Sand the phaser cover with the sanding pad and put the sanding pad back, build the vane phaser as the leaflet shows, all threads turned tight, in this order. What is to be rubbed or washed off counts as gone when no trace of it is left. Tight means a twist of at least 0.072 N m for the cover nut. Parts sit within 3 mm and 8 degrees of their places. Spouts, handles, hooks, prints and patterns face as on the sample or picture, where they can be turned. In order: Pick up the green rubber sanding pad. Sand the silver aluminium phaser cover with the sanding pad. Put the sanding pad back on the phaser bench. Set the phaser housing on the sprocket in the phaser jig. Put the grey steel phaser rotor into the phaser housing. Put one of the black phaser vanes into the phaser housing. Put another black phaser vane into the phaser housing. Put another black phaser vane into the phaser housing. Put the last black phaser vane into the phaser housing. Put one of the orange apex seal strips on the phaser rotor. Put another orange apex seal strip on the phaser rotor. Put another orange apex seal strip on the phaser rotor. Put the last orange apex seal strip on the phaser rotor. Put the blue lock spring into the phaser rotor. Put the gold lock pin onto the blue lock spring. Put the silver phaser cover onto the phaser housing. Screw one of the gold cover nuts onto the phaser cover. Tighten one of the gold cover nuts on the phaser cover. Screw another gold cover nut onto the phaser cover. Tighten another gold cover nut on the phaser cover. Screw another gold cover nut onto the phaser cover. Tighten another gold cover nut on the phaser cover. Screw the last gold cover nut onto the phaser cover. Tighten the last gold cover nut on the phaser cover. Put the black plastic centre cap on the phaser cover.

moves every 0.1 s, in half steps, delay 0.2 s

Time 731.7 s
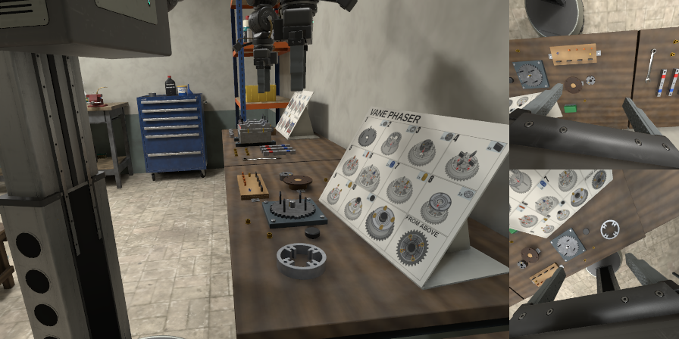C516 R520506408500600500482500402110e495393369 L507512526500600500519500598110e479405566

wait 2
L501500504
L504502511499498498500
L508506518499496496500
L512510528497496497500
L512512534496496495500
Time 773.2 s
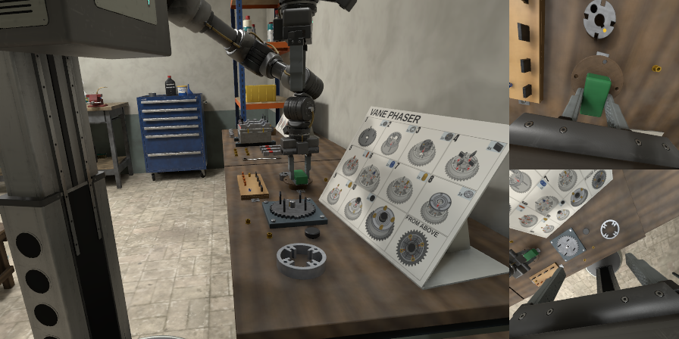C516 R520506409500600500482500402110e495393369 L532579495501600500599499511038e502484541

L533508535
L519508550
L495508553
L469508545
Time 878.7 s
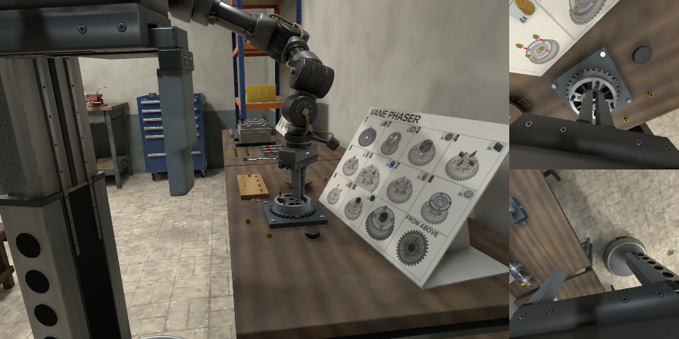C516 R473517300500600500400500510110e427428267 L525575444499600500437500422007e524477498

hold
L497500499
L497502499
L495504498
L497504499
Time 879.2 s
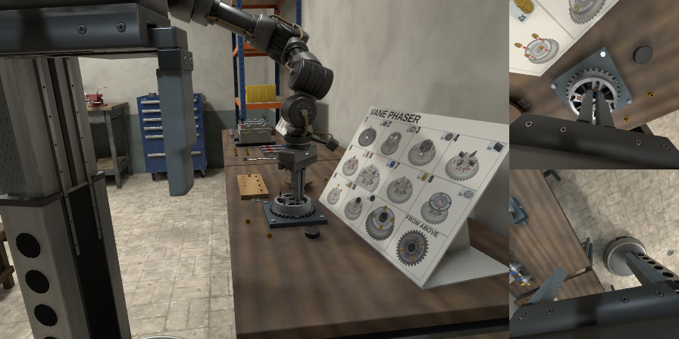C516 R473517300500600500400500510110e427428267 L525575444500600500437500422007e523478498

L500506500
L500506500
L500504500
hold
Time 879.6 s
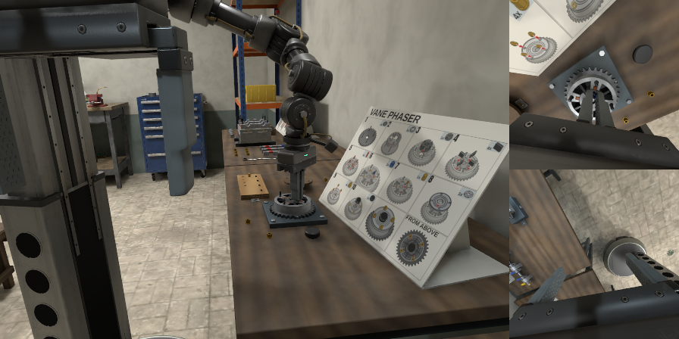C516 R473517300500600500400500510110e427428267 L524576444500600500437500422007e523479497

hold
L498502501500502500507
hold
hold
hold
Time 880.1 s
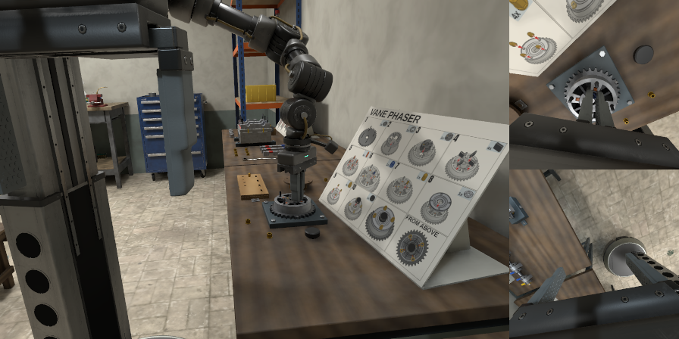C516 R473517300500600500400500510110e427428267 L524577444500600500437500423007e523479497

hold
hold
L500488500
L501478502500498500508
L498464507498496501500
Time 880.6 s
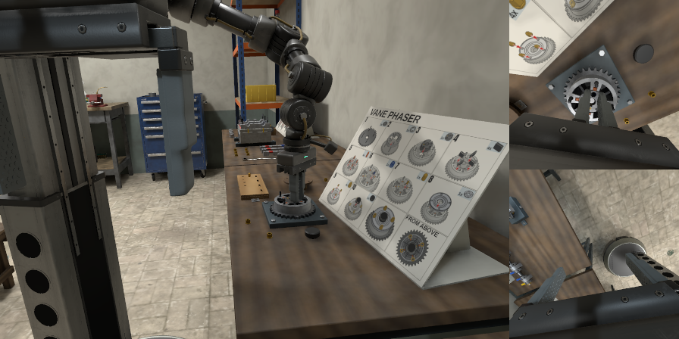C516 R473517300500600500400500510110e427428267 L524577444500600500436500423014e523479497

L493460517500490500500
L483466542500476500500
L472482567500460500500
L461494591501448502500
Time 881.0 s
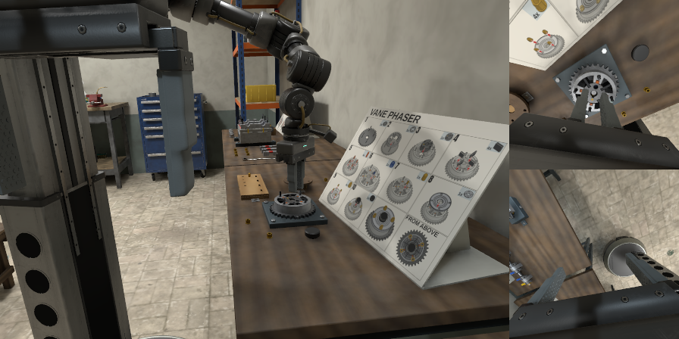C516 R473517300500600500400500510110e427428267 L523570446500600500440500420022e524476500

L456500606501440502500
L454502613500436500500
L453502611500434500500
L453500609500436500500
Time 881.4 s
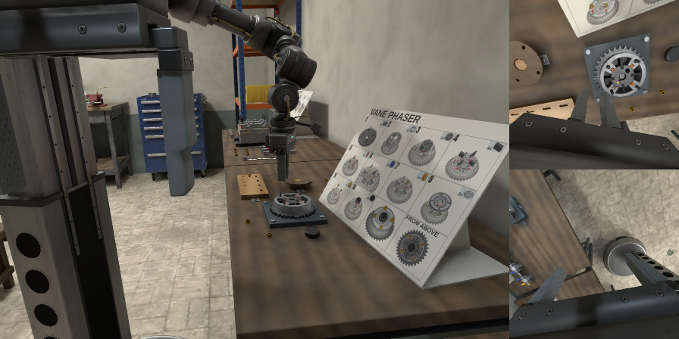C516 R473517300500600500400500510110e427428267 L516568465500600500474500403022e520475517

L453500611501434502500e438482608
L455500608501436502500e432476604
L453500611500436500500e423472602
L453500611500436500500
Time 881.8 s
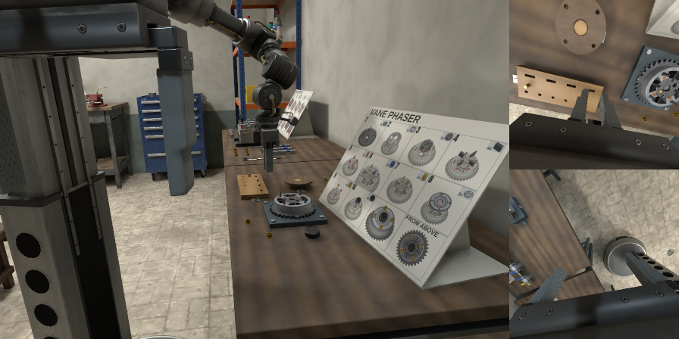C516 R473517300500600500400500510110e427427267 L506568487500600500520500402022e508474540

L453502609500436500500
L458504599500442500500
L462512587500448500500
L475526563500462500500
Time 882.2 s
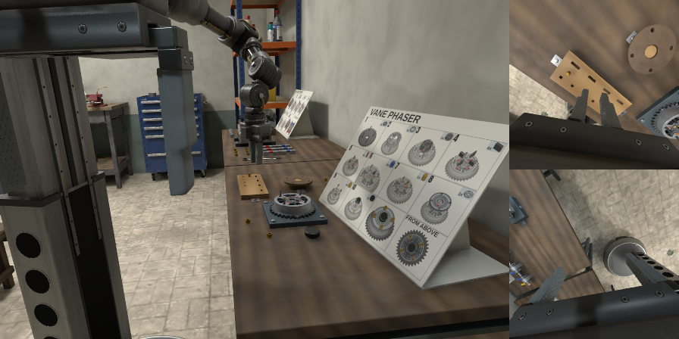C516 R473517300500600500400500510110e427427267 L497569509500600500561500421022e492468560

L484538539500478500500
L494538519500490500500
L496530508
L500516500
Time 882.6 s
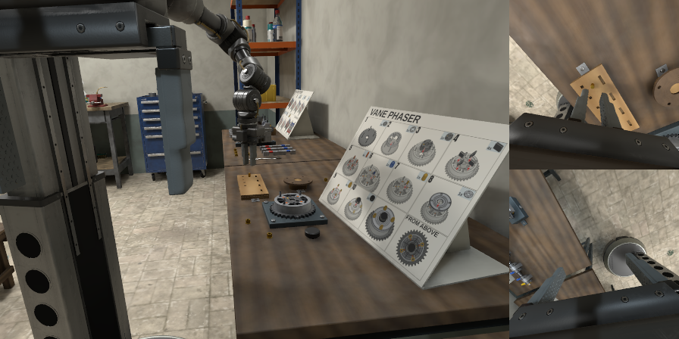C516 R472517300500600500400500510110e427427267 L492574521500600500578500437022e480465569

L500506500
L500500500500500500500
hold
hold
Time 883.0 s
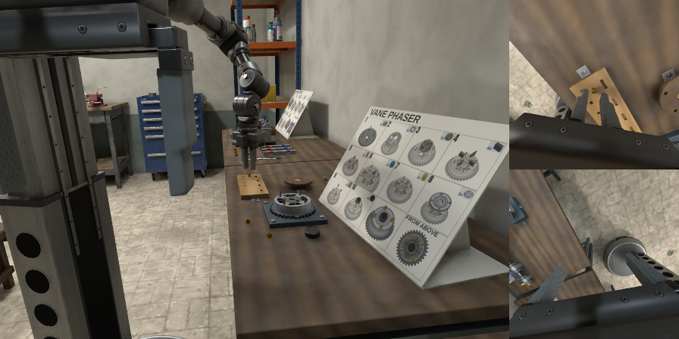C516 R473517300500600500400500510110e427427267 L492577521500600500578500438022e480467568

L502510499
L502518499
L500524500
L500522500
L500514500
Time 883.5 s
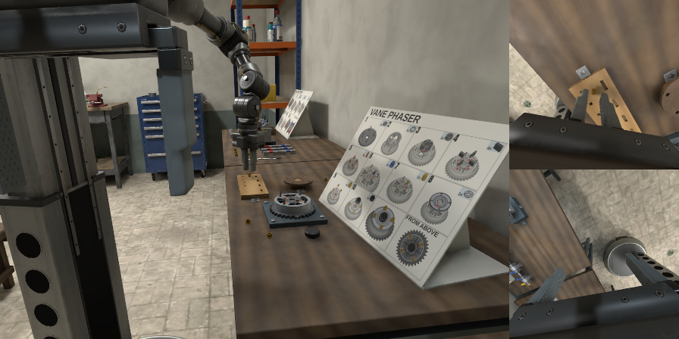C516 R473517300500600500400500510110e427427267 L492579521500600500578500438022e480468568

hold
hold
L500500500502500499497
hold
hold
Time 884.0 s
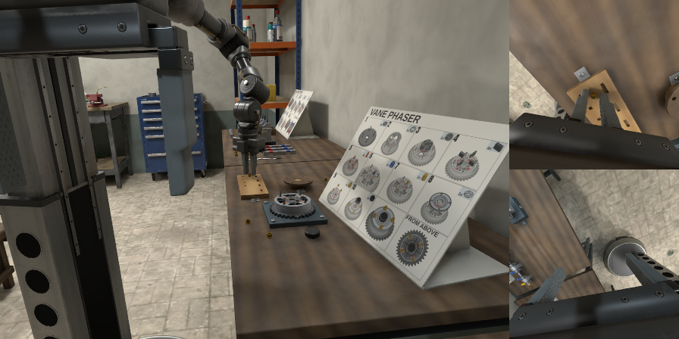C516 R473517300500600500400500510110e427427267 L492582521500600500578500438022e481470567

L500500500498500501497
hold
L498500501500500500497
hold
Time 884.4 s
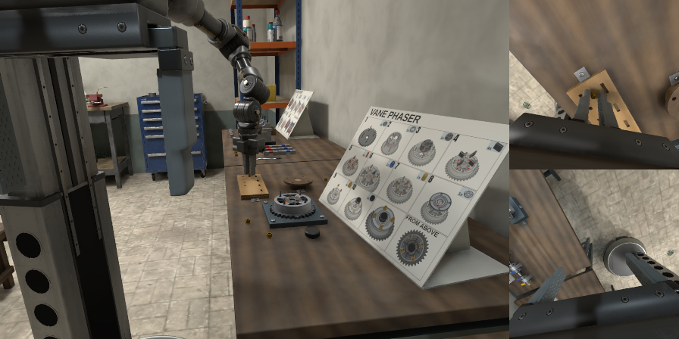C516 R473517300500600500400500510110e427427267 L492582521500600500578500438016e481470567

L500500500500500500497
hold
L500500500500500500497
hold
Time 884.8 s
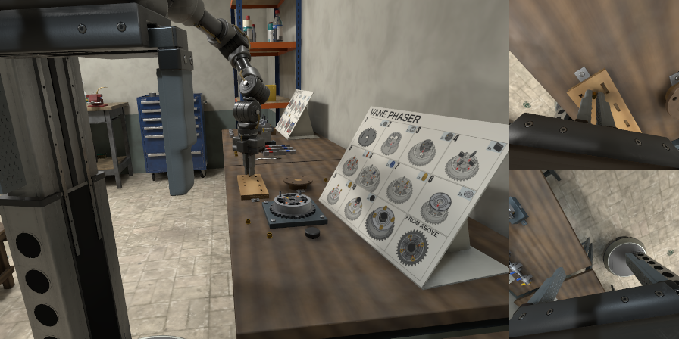C516 R473517300500600500400500510110e427427267 L492582521500600500578500438009e481470567

hold
hold
hold
L500490500
L501478497500498500500
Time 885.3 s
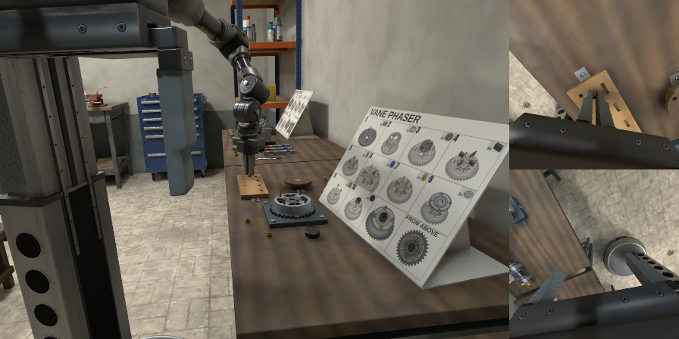C516 R473517300500600500400500510110e427427267 L492582521500600500578500438007e481470567

L506460487500492500500
L514446472500484500500
L524446445500470500500e541494478
L534456419500454500500
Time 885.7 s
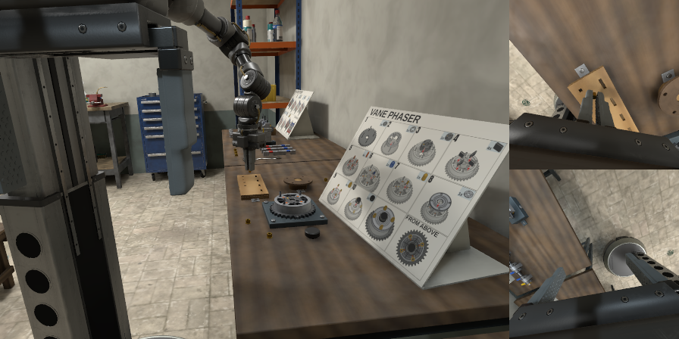C516 R472517300500600500400500510110e427427267 L493577520500600500580500440007e481468567

L542472401501444502500
L545486396501440502500
L546494393500438500500
L542500395502438499500
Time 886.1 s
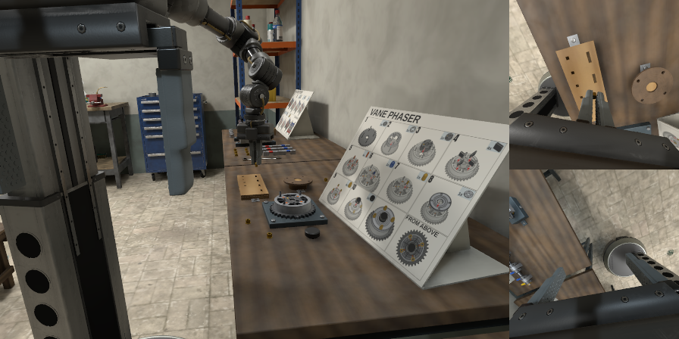C516 R472517300500600500400500510110e427428267 L500569503500600500595500469007e491469560

L542500395502438499500
L543500392500438500500e571512393
L544500394500438500500e569494394
L546500393500438500500e565486387
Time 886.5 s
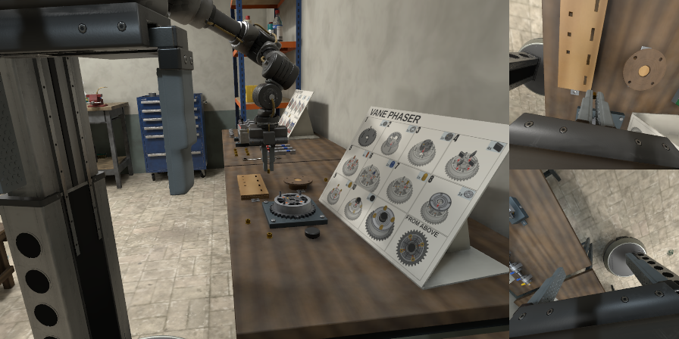C516 R473517300500600500400500510110e427428267 L509568482500600500599500512007e507477541

L544500394500438500500e552492391
L543498397500440500500e542492393
L538500407500444500500e532490402
L535502418500452500500e521496414
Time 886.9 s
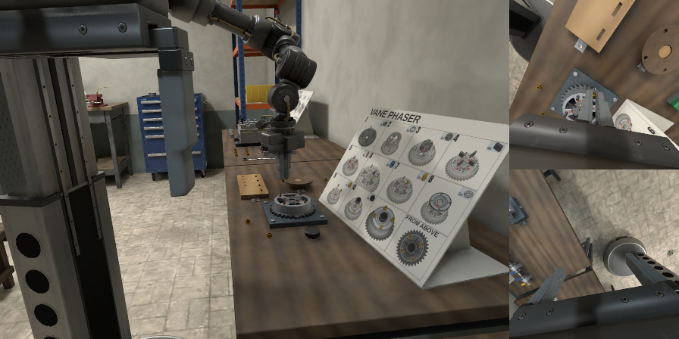C516 R473517300500600500400500510110e427427267 L518568460500600500585500552007e520475518

L524514441500466500500
L515524463499478498500
L507528483499488498500
L502524495
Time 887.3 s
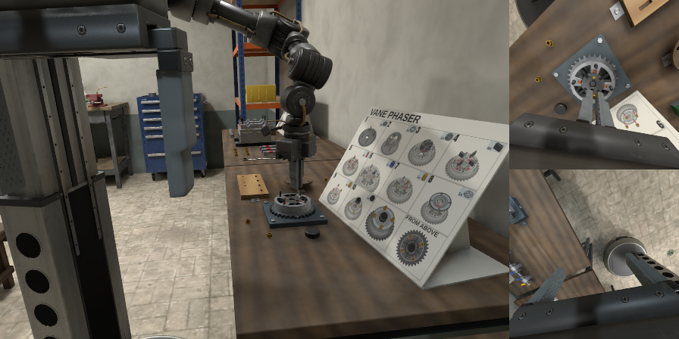C516 R473517300500600500400500510110e427427267 L524570445499600501566500575007e524475501

L498516501
hold
hold
hold
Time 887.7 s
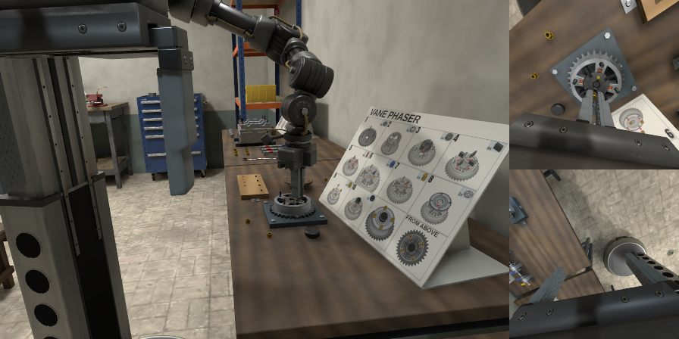C516 R473517300500600500400500510110e427427267 L524574444500600500563500578007e523479498

L501500502
L501502504498502501500
L499504504
L499506503
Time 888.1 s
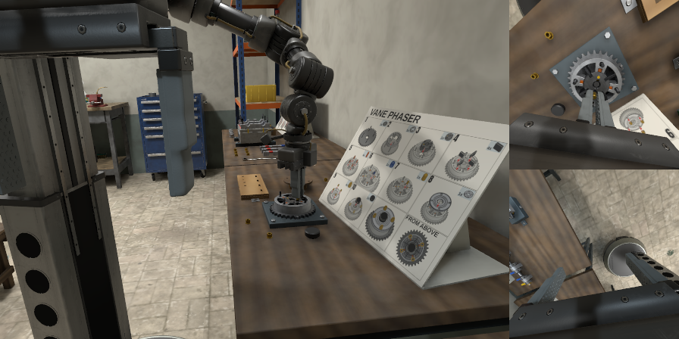C516 R473517300500600500400500510110e427427267 L525574444500600500563500577007e523479498

L500510500
L500512500
L500510500
hold
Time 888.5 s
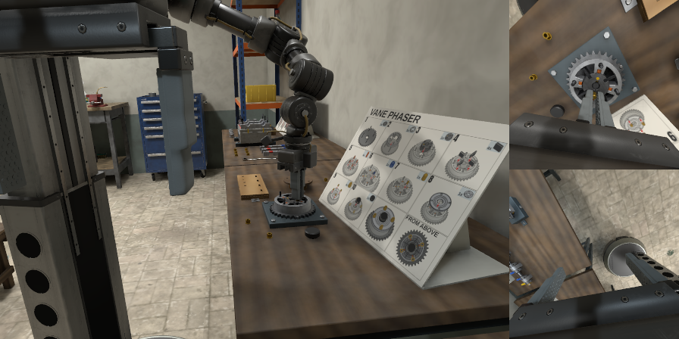C516 R472517300500600500400500510110e427427267 L524576444500600499564501577007e523479499

hold
hold
L500500500500500500507
hold
hold
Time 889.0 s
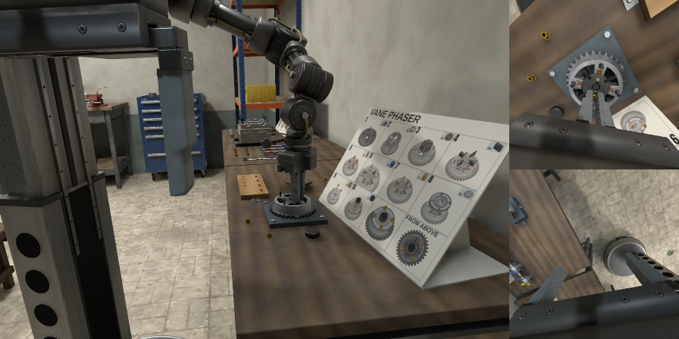C516 R473517300500600500400500510110e427427267 L524577444500600500564501577007e522480498

hold
hold
hold
L500490500
L501478502
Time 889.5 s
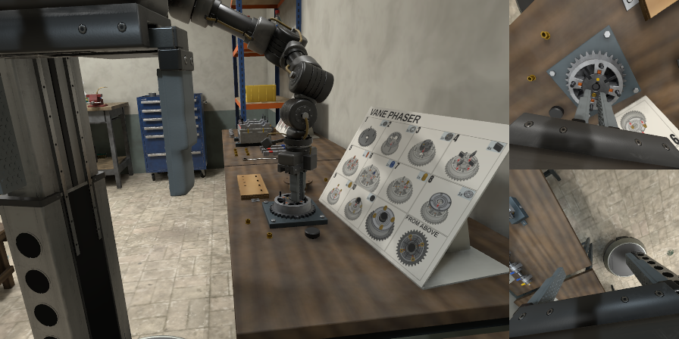C516 R473517300500600500400500510110e427427267 L525577444500600500564501577014e522480498

L502466506
L501460515500502500540
L505466539502504499540
L507480565502508499540
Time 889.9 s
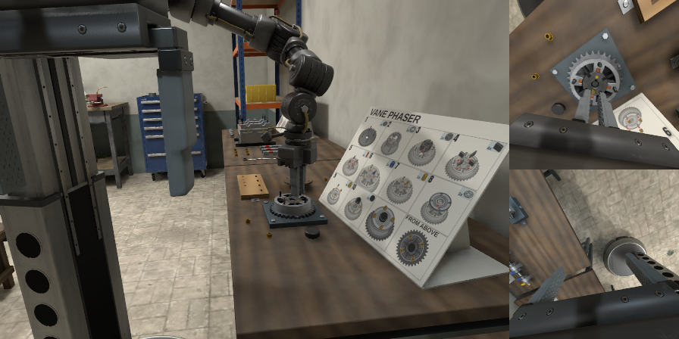C516 R473517300500600500400500510110e427427267 L525572444500600499564501577014e523478499

L512492591500512500540
L515496605500514500540e482476595
L515500611500516500540e476474597
L514500614500516500533e471474594
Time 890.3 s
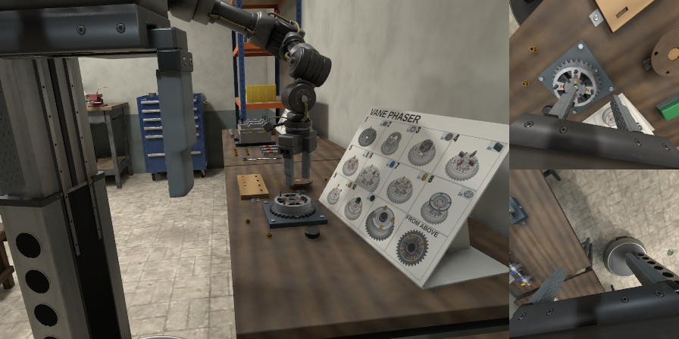C516 R473517300500600500400500510110e427427267 L527568458500600500569500573070e523474511

L512500610500514500500e465478590
L514500609500514500500e463476584
L512502604500514500500
L511506595500512500500
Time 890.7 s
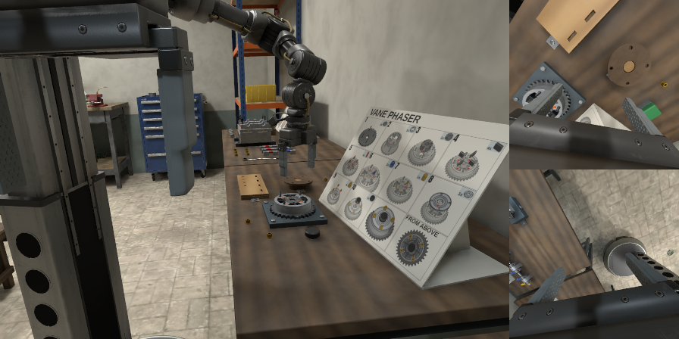C516 R473517300500600500400500510110e427427267 L530568481500600500576500565110e517469530

L509518571500508500500
L505532547500506500500
L503534522
L501526508
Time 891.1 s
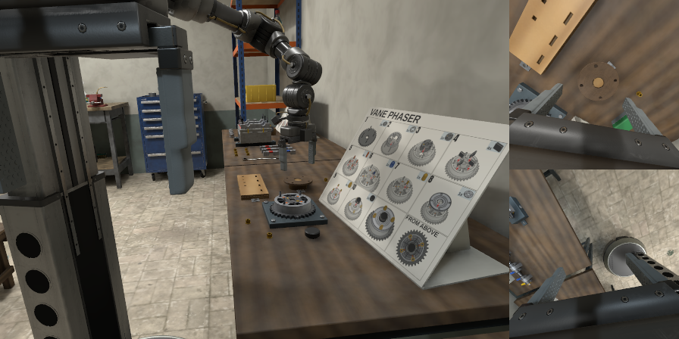C516 R472517300500600500400500510110e427427267 L532571498500600500581500559110e510466543

L500514500
hold
hold
L500500500
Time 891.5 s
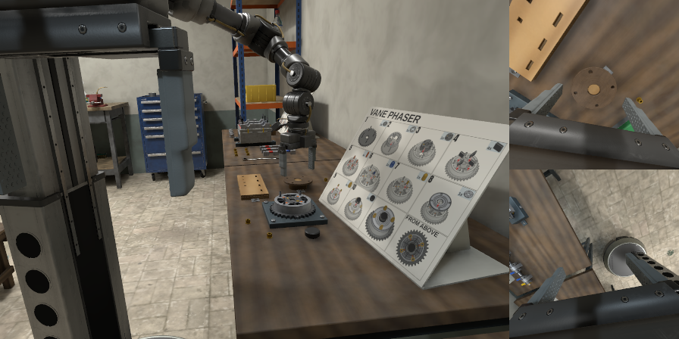C516 R473517300500600500400500510110e427427267 L532575500500600500581500558110e508469543

hold
L500504500
L500510500
L500518500
L500526500
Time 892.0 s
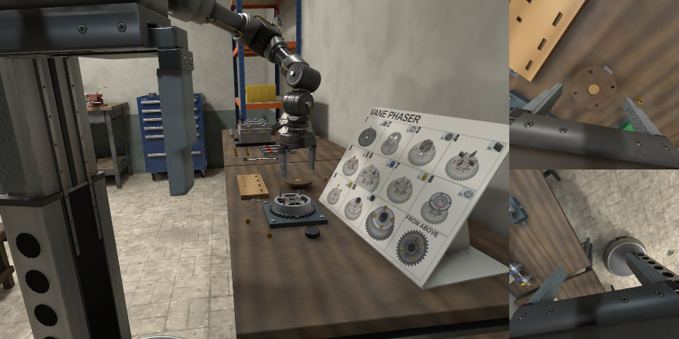C516 R473517300500600500400500510110e427427267 L532576500500600500581500558110e508469543

L500530500503500501500
L500524500
L501514497
L500506500
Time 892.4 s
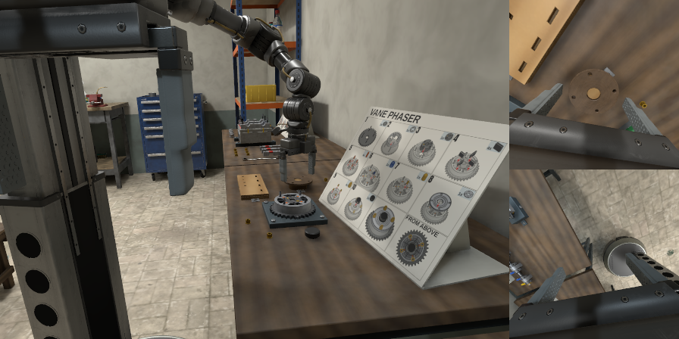C516 R473517300500600500400500510110e427427267 L532581500500600500581500558110e509472541

hold
hold
L498500501500500500460
L500500500500500500460
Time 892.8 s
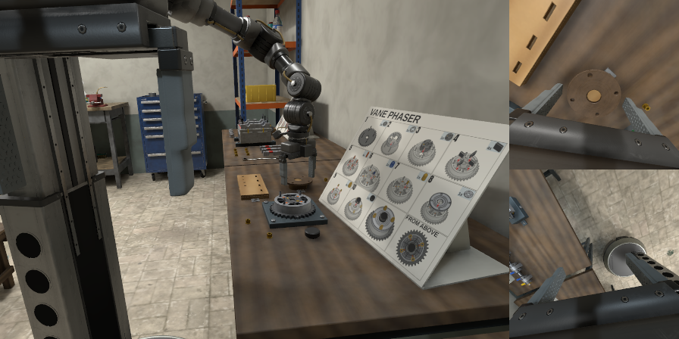C516 R473517300500600500400500510110e427427267 L532582500500600501581500558110e509473540

L500500500500500500460
L500500500500500500460
L500500500500500500490
L500500500498500501490
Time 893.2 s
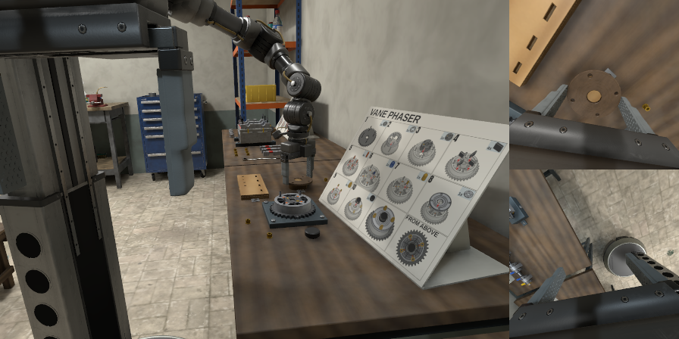C516 R473517300500600500400500510110e427427267 L532583500500600501581500558093e509473540

L500500500498500501490
hold
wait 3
L500490500
L499476498
